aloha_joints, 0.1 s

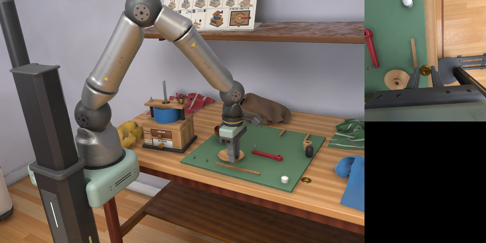R joints 77 29 20 118 -17 35 45, 260 -391 80, 0 -1 -100, -100 1 0, 26. Torso joints 511. Base. Camera -669 -827 649, 76 52 -39, 53 -84 -8
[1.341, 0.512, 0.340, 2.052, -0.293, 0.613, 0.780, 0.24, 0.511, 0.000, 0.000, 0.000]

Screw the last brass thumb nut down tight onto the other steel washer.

[1.340, 0.403, 0.393, 2.172, -0.260, 0.607, 0.724, 0.00, 0.511, 0.000, 0.000, 0.000]
